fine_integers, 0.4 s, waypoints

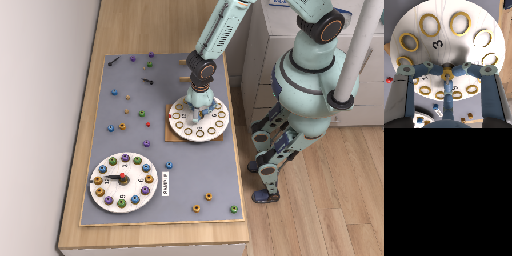R 404 185 57, 0 0 -100, -68 73 0, 21, tips 0 -19 132, 15 9 132, -17 10 132. Base. Camera 469 1031 1126, -3 -59 -81, -100 4 0
40404,18543,5664,-11431,29229,-4,2082,0,-1881,13208,1463,875,13175,-1657,1002,13237,0,0,0

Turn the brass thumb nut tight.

40424,18465,5676,2427,31276,100,595,0,-1104,12725,363,175,12375,-463,98,12443,7,-4,-1
